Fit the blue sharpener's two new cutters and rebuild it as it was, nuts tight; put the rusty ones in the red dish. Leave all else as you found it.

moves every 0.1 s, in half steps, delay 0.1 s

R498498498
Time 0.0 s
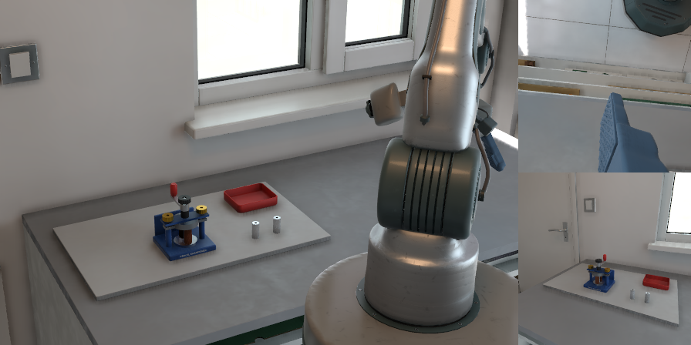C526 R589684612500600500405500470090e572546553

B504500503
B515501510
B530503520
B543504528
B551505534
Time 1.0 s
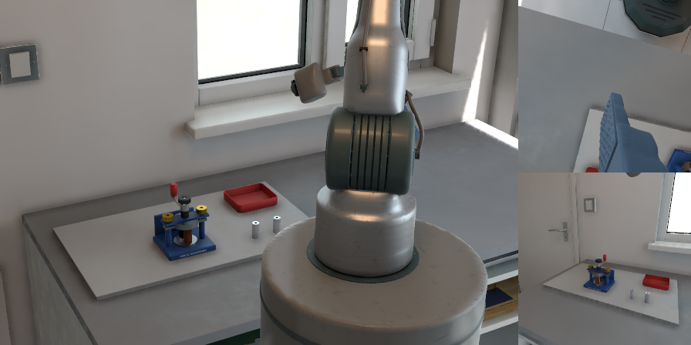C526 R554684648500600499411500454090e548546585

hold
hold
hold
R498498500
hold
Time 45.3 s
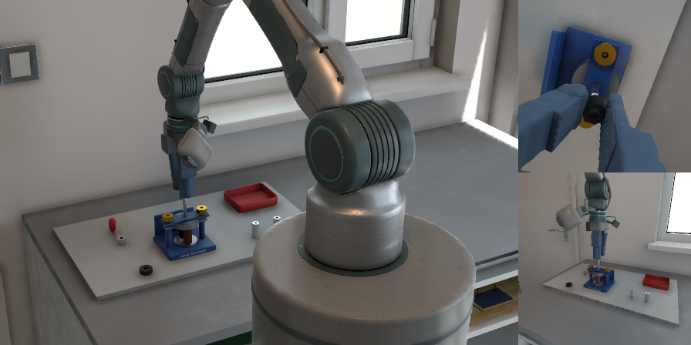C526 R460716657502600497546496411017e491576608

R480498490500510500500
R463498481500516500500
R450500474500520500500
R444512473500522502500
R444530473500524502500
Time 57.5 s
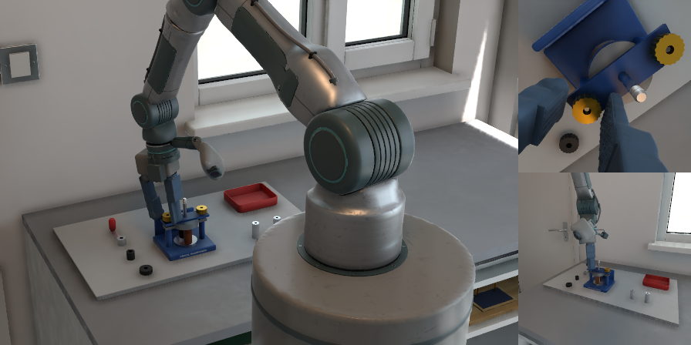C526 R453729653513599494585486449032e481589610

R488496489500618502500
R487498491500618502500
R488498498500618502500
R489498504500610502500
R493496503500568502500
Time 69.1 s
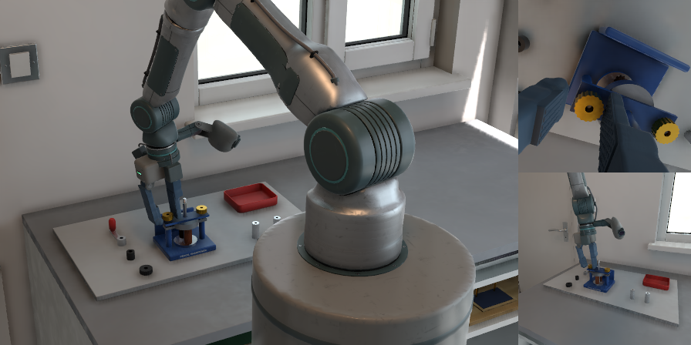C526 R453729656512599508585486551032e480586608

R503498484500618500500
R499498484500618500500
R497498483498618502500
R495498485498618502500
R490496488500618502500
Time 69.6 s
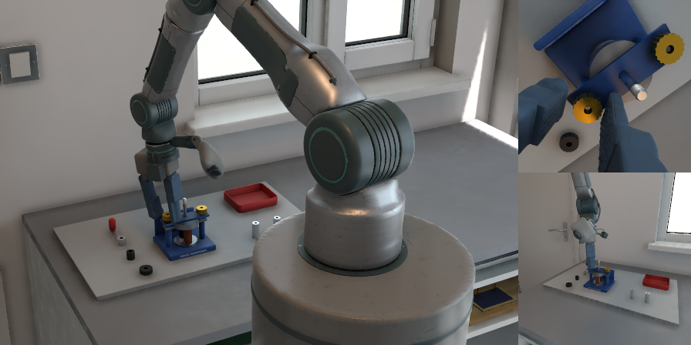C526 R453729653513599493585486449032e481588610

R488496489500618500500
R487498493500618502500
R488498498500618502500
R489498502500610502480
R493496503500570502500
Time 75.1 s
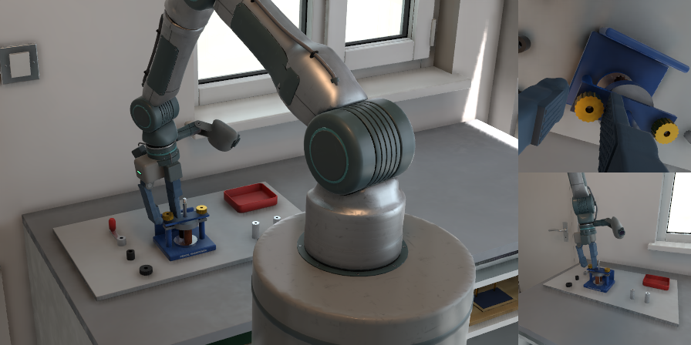C526 R453728656512599507585486551032e480586608

R505496485500618500500
R501498484500618500500
R497498483500620500500
R493498484498620502500
R490496488500618502500
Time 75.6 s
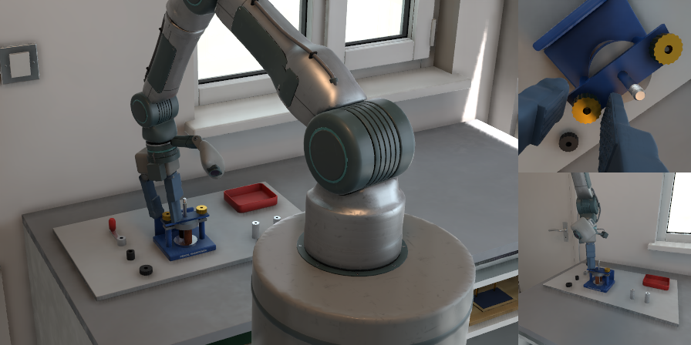C526 R454729653513599494585486449032e481588610

R490498490500616502500
R487498493500616502500
R486498497500618502500
R487496502500610502481
R493496503500570502500
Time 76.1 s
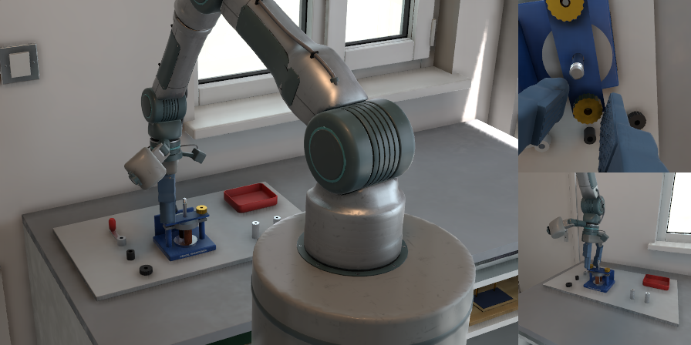C526 R450729651500599486494486401032e484588612

R502498502500518502500
R508498500500454502500
R513498498500406500500
R515498499500384500500
R514498501500380500500
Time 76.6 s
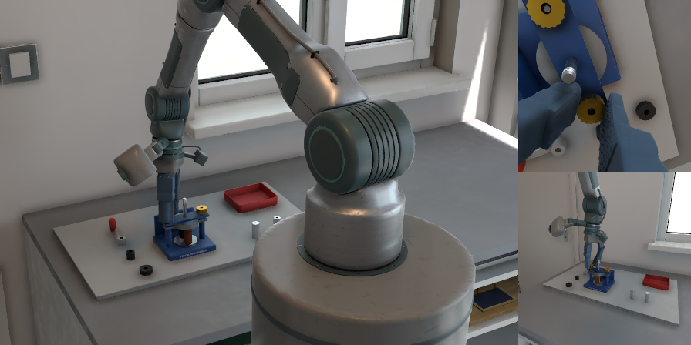C526 R450728651500599485496485401022e484588612

R513498505500382500500
R513498507502382498500
R511498508502382498500
R508498510500382500500
R506498509500382500500
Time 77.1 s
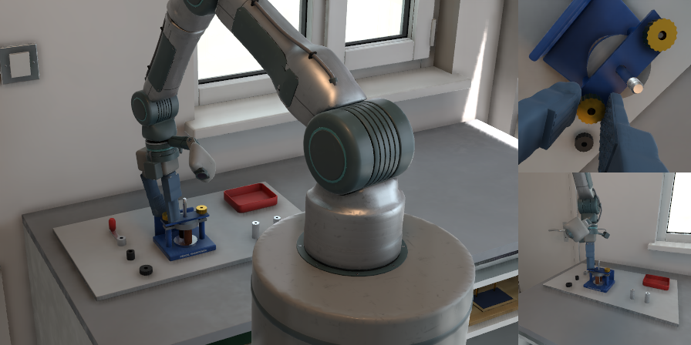C526 R453728653512599494586486452022e481589610

R504498511500382500500
R500498510500382498500
R498498508502390498510
R501498504502430500500
R504498501500482500500
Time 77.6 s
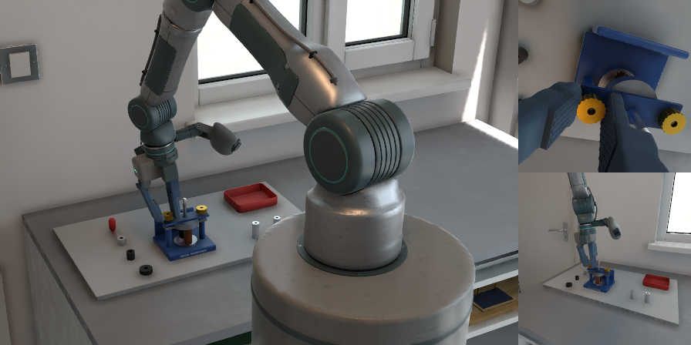C526 R452728656512599508584486553022e480586608

R507496495500544500500
R510498490500594500500
R509498485500616500500
R505498485500618500500
R499496484500618500500
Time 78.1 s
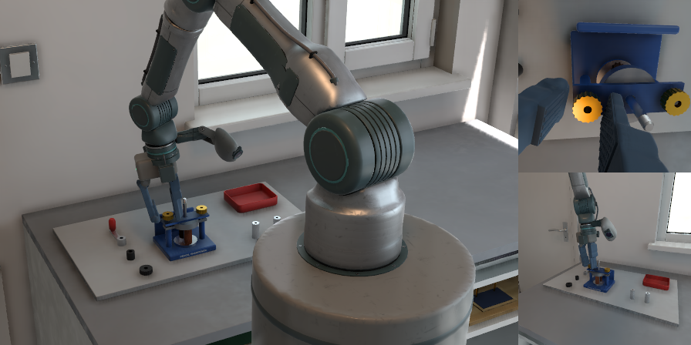C526 R454728655514599502598486512032e480587608

R497496483500620502500
R495498485500620502500
R492498488500618502500
R488498489498618502500
R487498493498618502500
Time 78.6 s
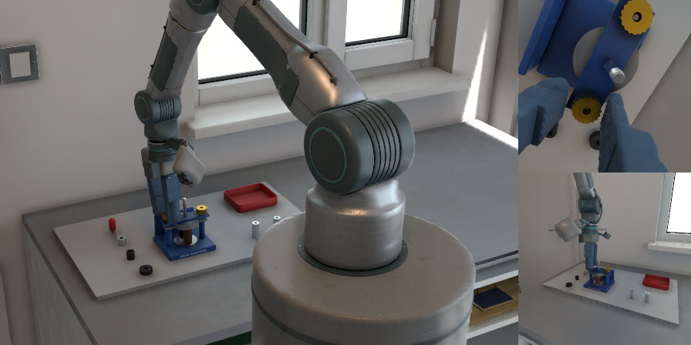C526 R452728651508599489555486418032e482588611

R486498499500618502500
R487496502500610502481
R493496503500568502500
R502498502500516500500
R508498500500454500500
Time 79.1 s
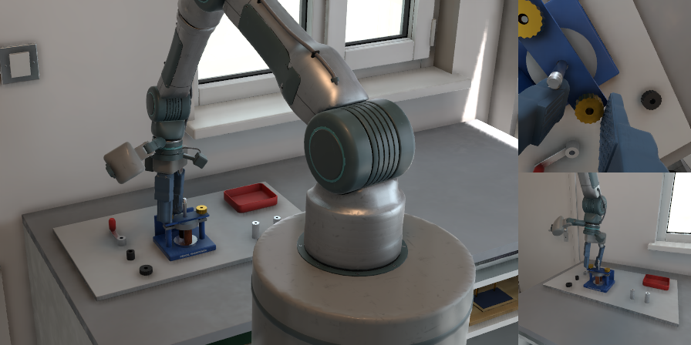C526 R449728651496599486465486407028e485587612

R513498498500406500500
R514498501502384500500
R514498503502382500500
R513498505500382500500
R511498506500380500500
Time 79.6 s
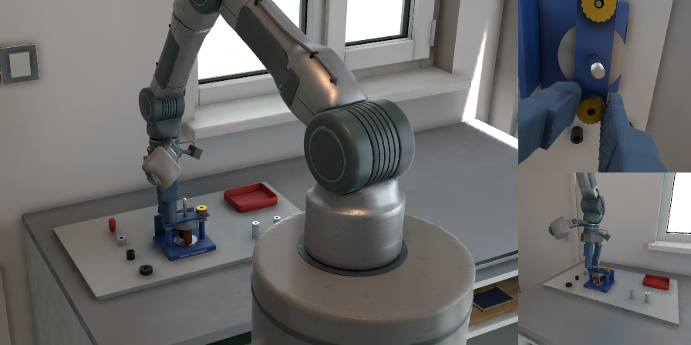C526 R451728652506599487539486409022e483589611

R511498508500380500500
R508498510500382498500
R506498509500382498500
R502498509500382500500
R500498508500382500500
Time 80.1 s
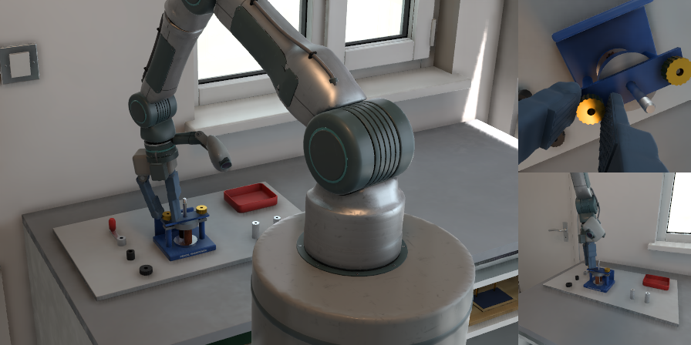C526 R453728655514599499599486493022e481588609

R498498508500390500500
R501494504502430500500
R502492500502474500500
hold
hold
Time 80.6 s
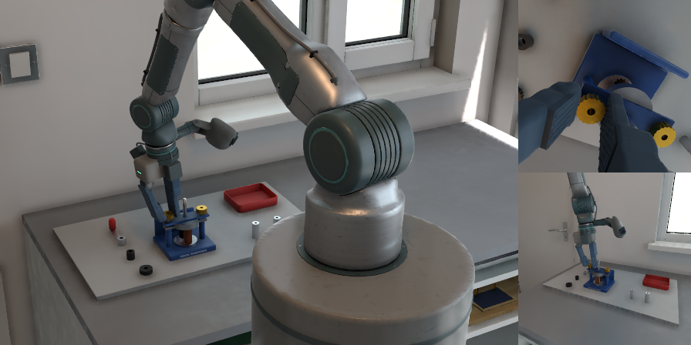C526 R452728657511599509577486563022e481585607

hold
R504478499
R503462496500504500500
R496464491500522500500
R485480483500544500500
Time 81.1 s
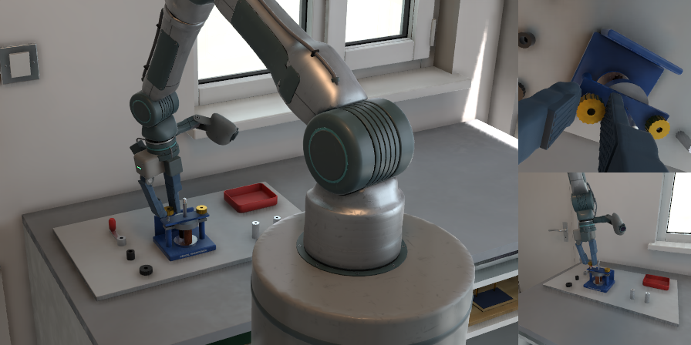C526 R453724657511599509578486562022e482582606

R470494474500574500500
R462498464498598500500
R459498459498610500500
R457496459500612502500
R457496459500612502500
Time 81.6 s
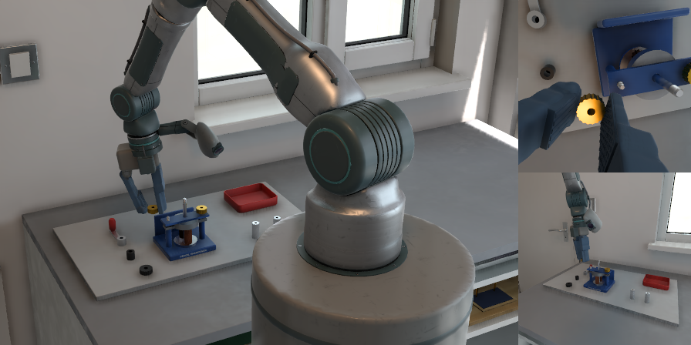C526 R445722649515599500599485496022e477584603

R457498459498610502500
R457500459498612502500
R457504461500612502500
R457530461500612502500
R455560461499612504500
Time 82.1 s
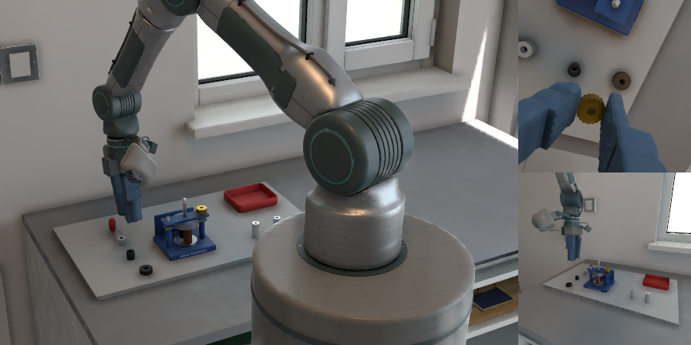C526 R432722639508599488547485413022e473586601

R454588463499612504500
R456598467502606502500
R467586473502586502500
R479560482502560502500
R492532490502532502500
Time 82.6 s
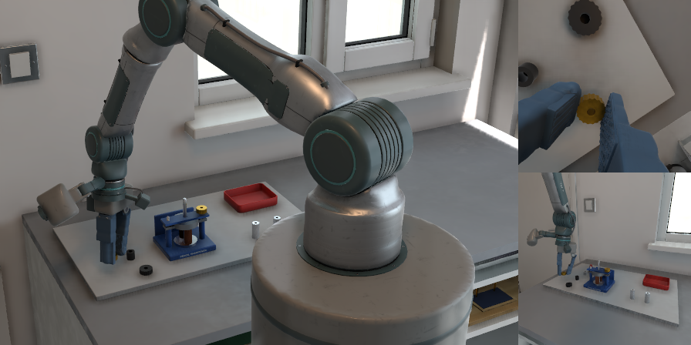C526 R420744630495599486455486412022e465600602

R499514496
hold
hold
hold
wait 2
R502496500
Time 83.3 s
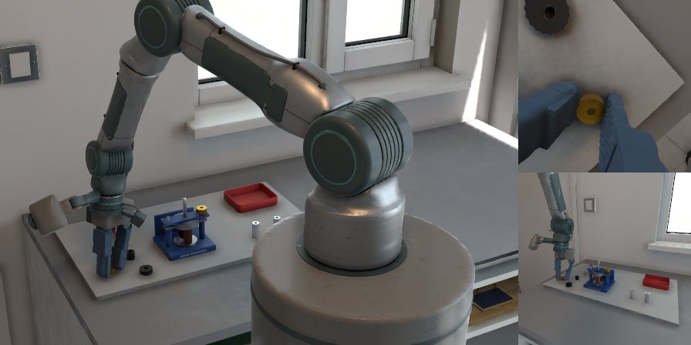C526 R419749628493599488444486419022e463604602

hold
hold
hold
R502496498500500502510
hold
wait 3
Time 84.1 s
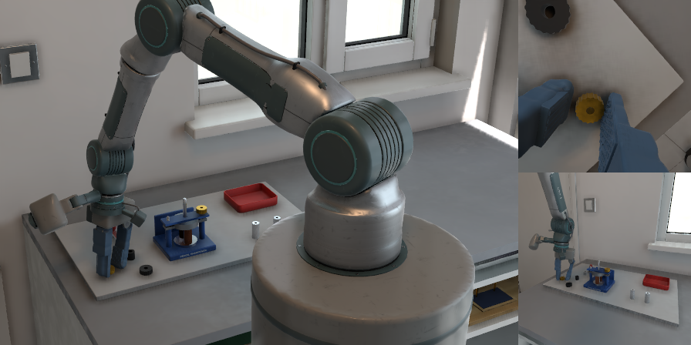C526 R419748628492599488444485419032e464603602

hold
R502486498
R501466496
R502436498502504500500
R506408501500508500500
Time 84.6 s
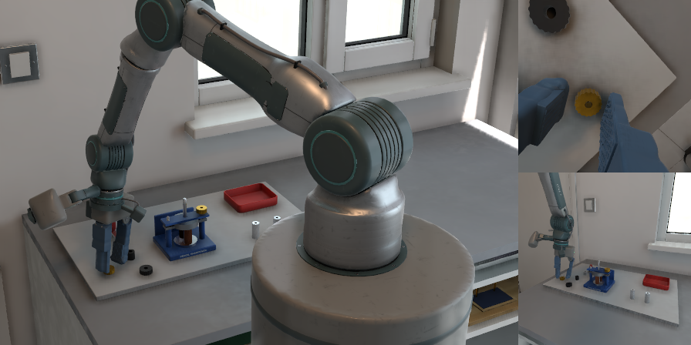C526 R419744628492599488443485419032e464601601

R520390512500530500500
R541386528500564500500
R557392544500590500500
R565404551498606500500
R567430554498612500500
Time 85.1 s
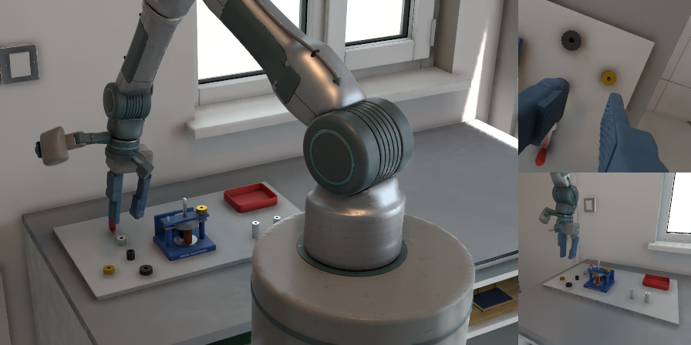C526 R427716635487599494411486458032e476578598

R569462554500614500500
R569486552500614498500
R571496553500614498500
R571498555500614498500
R571498555502614500500
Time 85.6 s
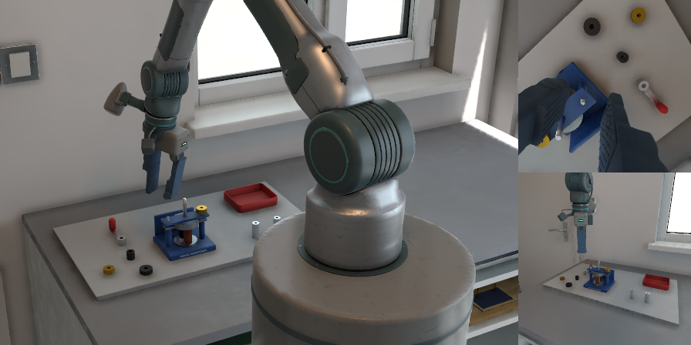C526 R445709650488599507419486557032e488568599

R571498553502614498500
R571500553500612498500
R570500550500608498500
R566500548500602498500
R550516534502580498500
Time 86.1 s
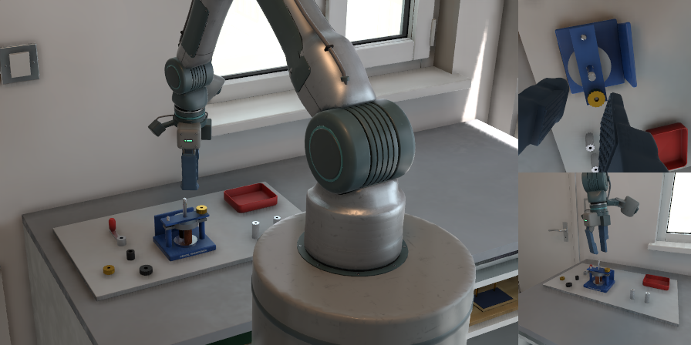C526 R464709664500599513507487599032e495569604

R529546520502546498500
R511562506500518498500
R502560500
R500540498
R501518496
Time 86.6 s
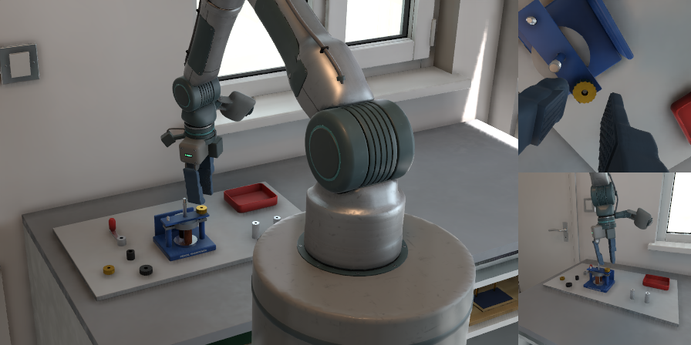C526 R469722668505599513536487592032e494578611

hold
hold
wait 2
R500498498
R498498498
hold
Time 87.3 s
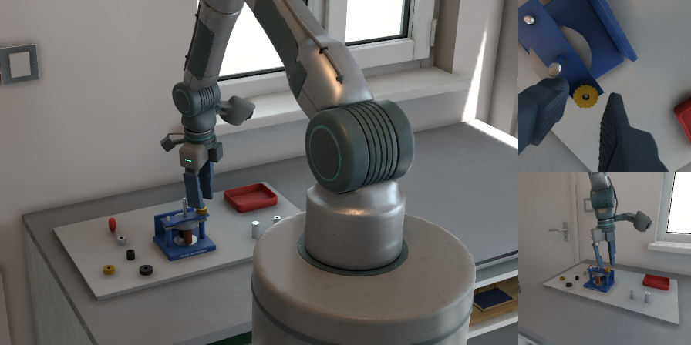C526 R469723668505599513536486592032e494579612

hold
hold
R500520498
R500538498
R501532496
R499512494
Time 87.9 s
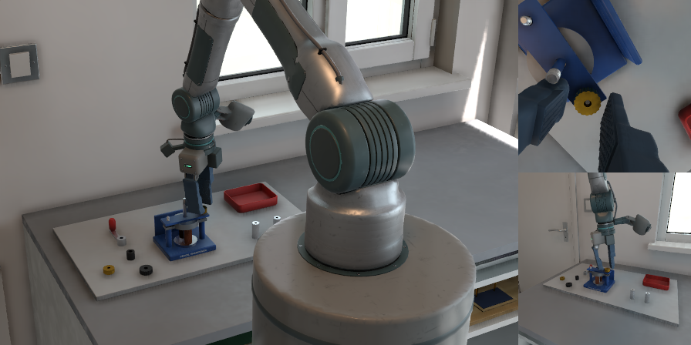C526 R469727668505599513536486592032e492583614

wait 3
R502498498500500500481
hold
hold
R500496498
hold
hold
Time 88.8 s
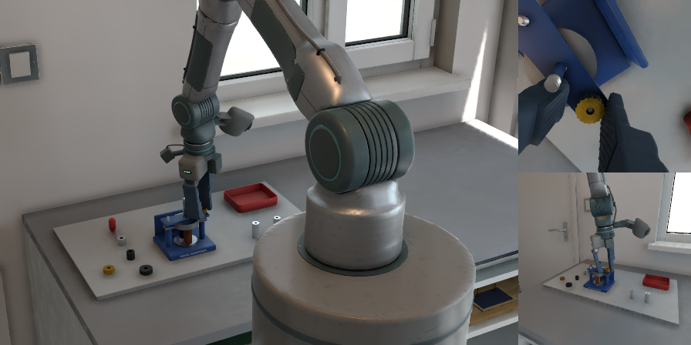C526 R469729667505599513536486592032e492584614

hold
hold
hold
hold
R496498499500460500500
R492498498500418500500
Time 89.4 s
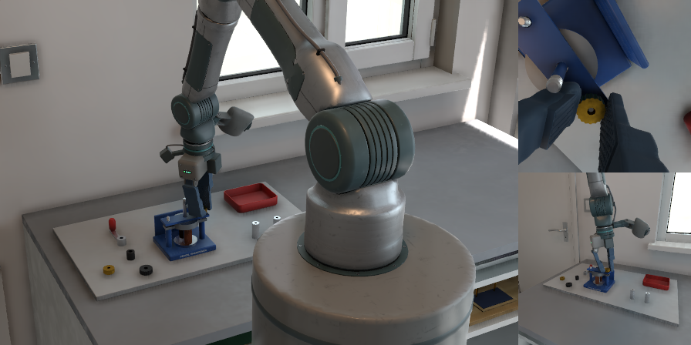C526 R469729667505599513536486592022e492584614

R490498498500402500500
R493498497502406500500
R493498497502408500500
R493498495500408500500
R493498493500406500500
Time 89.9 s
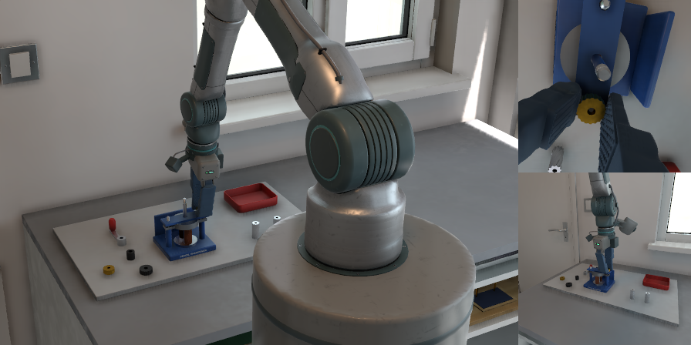C526 R466729667494599512458486590022e494583615

R496498491502404500500
R496498489502400500500
R498498489500396500500
R500498488500388500500
R503498486500382500500
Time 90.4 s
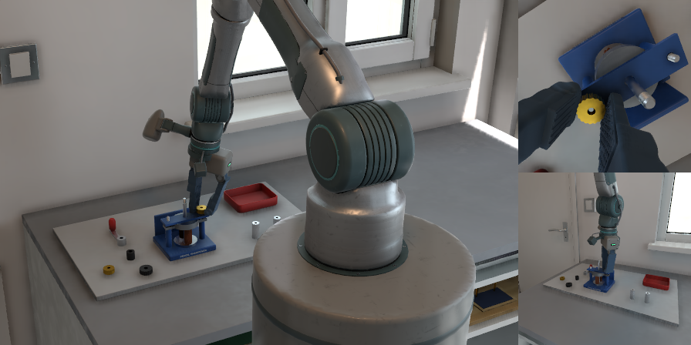C526 R464729665486599503404486523022e497584617

R505498487500378500500
R507498487498378500500
R508498489498380500500
R510498492500380500500
R511498494500378500500
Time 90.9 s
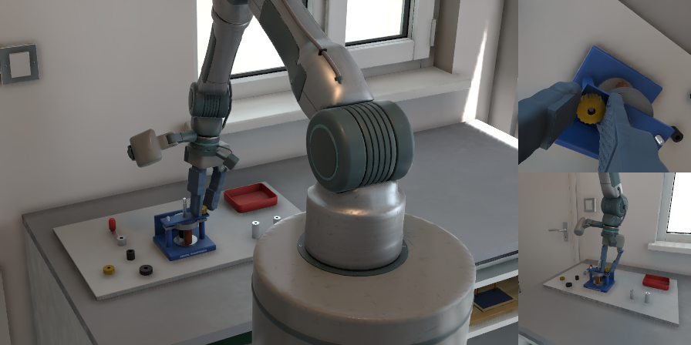C526 R466729662491599489436486425022e497587618

R513498496500378498500
R513498498500380498500
R512498502500380498500
R511498504500378500500
R511498506500378500500
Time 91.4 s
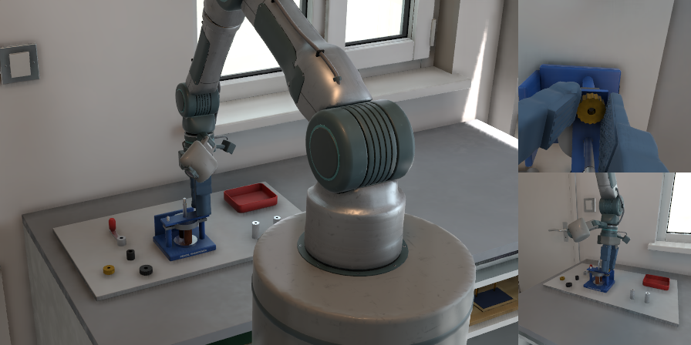C526 R469729661506599487539486409022e493589618

R509498508500378498500
R506498509502390498510
R505498505502432498500
R504498499500488498500
R502498490500552500500
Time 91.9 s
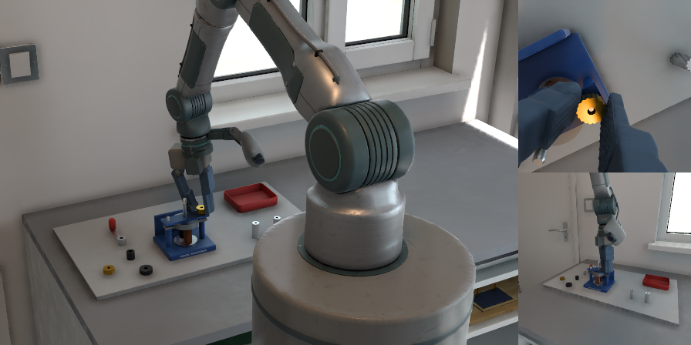C526 R471729663514599497597486479024e491587616

R499498485500598500500
R495498485500616500500
R491498486500620500500
R488498489500620502500
R487496493500620502500
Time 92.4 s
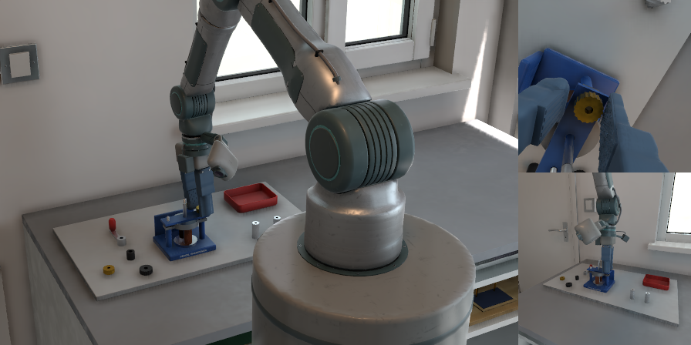C526 R469729661509599488553486416032e492588617

R486496497500618502500
R485498501500618502500
R487498504500620502500
R488498508502620502500
R490496510502618500500
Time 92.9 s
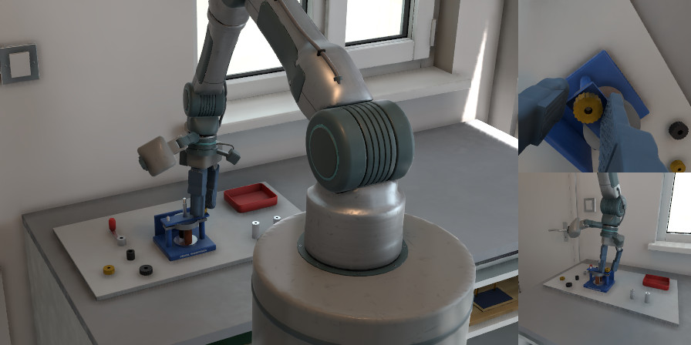C526 R466729661493599487449486415032e496587618

R492496511500618500500
R493496513502618502500
R499498514502618502500
R504498513502614500500
R504498511502610500500
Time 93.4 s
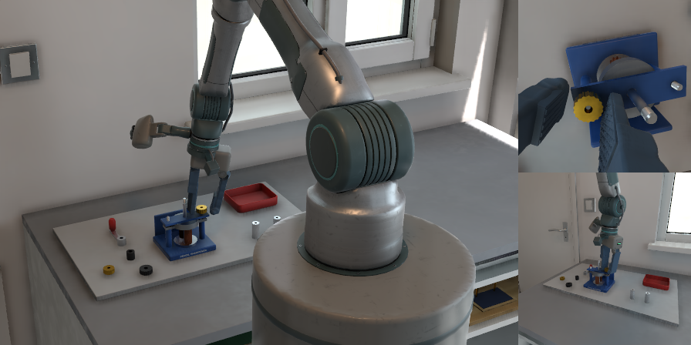C526 R464729664486599500401486507032e497584617

R506496509502602500500
R509496508500596500500
R509496508500592500500
R511498504500592500500
R512498500502590498481
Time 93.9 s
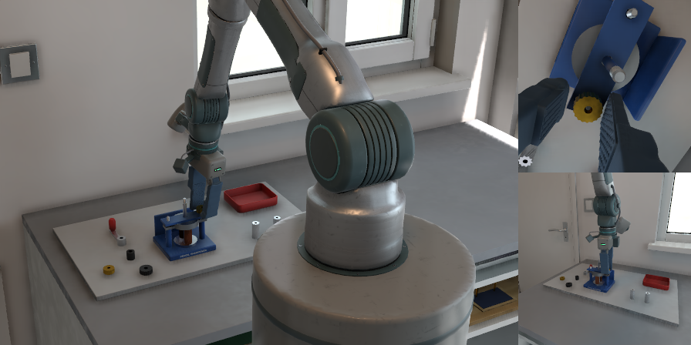C526 R465729667492599511447486584032e495583615

R509498496502566498500
hold
R501498496500480500500
R497496495500436500500
R495496495500414500500
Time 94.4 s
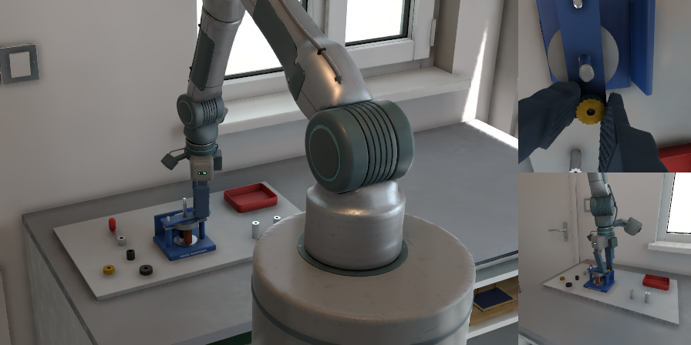C526 R467729667497599514483485597022e493583614

R495496493500408498500
R495496493500406498500
R496496491500402500500
R498496489500396500500
R498498487500390500500
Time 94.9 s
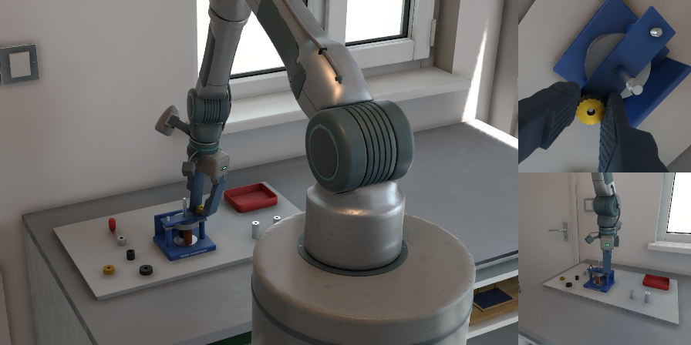C526 R465729666488599508417486553022e496583616

R500498488498386500500
R503498486498382500500
R506498489500378500500
R508498489500378500500
R510498492500380500500
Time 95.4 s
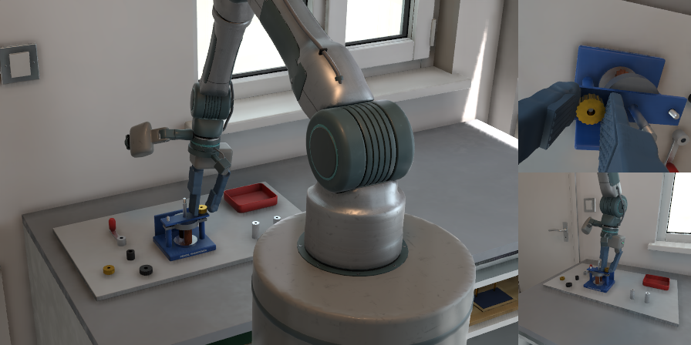C526 R465729662488599493412486454022e497586618

R511498494500380500500
R511496496500378500500
R513496498500378500500
R512498500500380500500
R512498502500380498500
